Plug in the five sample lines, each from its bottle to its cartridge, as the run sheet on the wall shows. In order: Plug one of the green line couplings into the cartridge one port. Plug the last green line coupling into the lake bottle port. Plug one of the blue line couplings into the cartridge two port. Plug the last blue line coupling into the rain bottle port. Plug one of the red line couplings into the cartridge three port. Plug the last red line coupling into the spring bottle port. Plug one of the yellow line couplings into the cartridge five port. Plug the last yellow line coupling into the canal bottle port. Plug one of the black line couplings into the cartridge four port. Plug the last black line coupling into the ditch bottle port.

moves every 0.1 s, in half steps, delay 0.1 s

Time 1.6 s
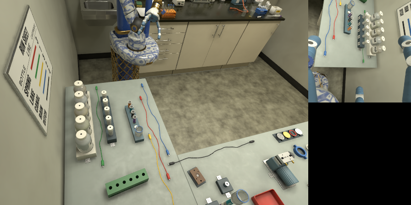C548 R504627511474559423405471510142t500418647i571541647m429541647e445577589

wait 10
R500498500t500506500i495497500m505497500
R500496500t500512500i490494500m510494500
Rt500511500i490494500m510494500
Rt500509499i491495499m509495499
Rt500506500i491495500m509495500
Rt500505500i490495500m510495500
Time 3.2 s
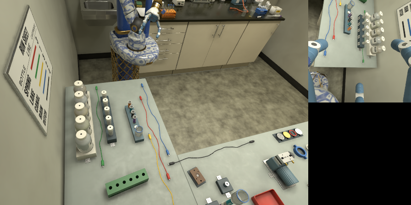C548 R504627511474559423405471510120t500431647i559534647m441534647e445577589

Rt500506500i490494500m510494500
Rt500507500i490494500m510494500
Rt500508500i490494500m510494500
Rt500508500i490494498m510494498
Rt500508500i490494494m510494494 B501503496
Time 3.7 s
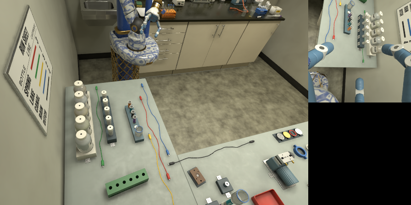C548 R504627511474559423405471510090t500442647i544525647m456525647e445577589

Rt500508500i490494490m510494490 B502508489
Rt500508500i489494488m511494488 B503516479
Rt500511495i490494492m510494492 B505523469
Rt500512491i491495496m509495496 B507530459
Rt500511488i493496499m507496499 B508535451
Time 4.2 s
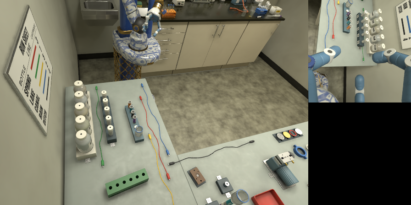C548 R505627511470559425405471515055t500456646i527515634m473515634e451577592

Rt500512490 B510541443
Rt500509495 B512546436
Rt500507498 B513551430
Rt500505500 B514554426
Rt500495502i497498498m503499498 B515556422
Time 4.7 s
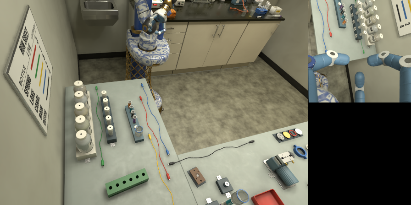C548 R511627512455559433411471535033t500473633i520512633m480512633e476578603

Rt500501500i500500499m500500499 B516558419
Rt500503499 B516558419
Ri501501501m499500501 B516559418
B516559419
Rt500501500 B515556422
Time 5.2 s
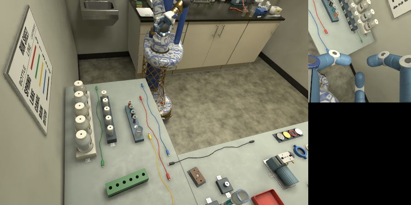C548 R520627512438559449425471559030t500476633i520511632m480511632e512577609

B514553427
B512549431
B511546437
B510541444
B509536451
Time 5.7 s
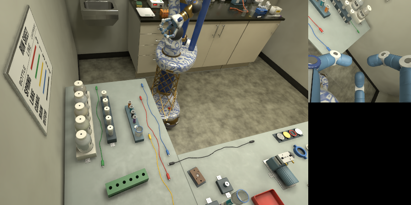C548 R527627509426559467442471576030t500477633i520512633m480511633e545577605

B507528461
B505521470
B503515479
B501508489
B502504497
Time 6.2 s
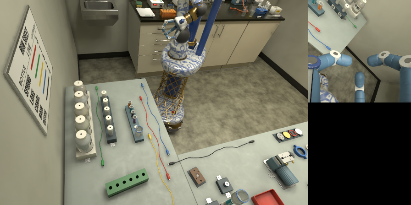C548 R530627507422559477453471584030t500477633i520512633m480511633e561577600

B506505500
B513510500
B520516500
B526522500
B532527500
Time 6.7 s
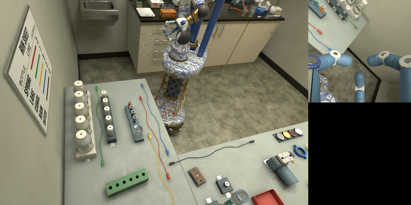C548 R532627501422559478454471584030t500477633i520512633m480511633e563578593

B537531499
B542535499
B546538499
B549540499
B551541499
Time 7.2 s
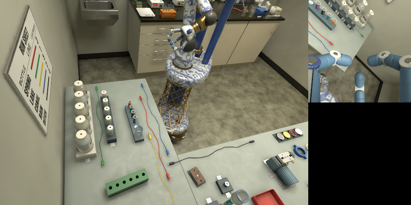C548 R538627476422559478454471584030t500477633i520512633m480511633e569578568

B553543499
B552544499
B552544499
B551543499
B550540499
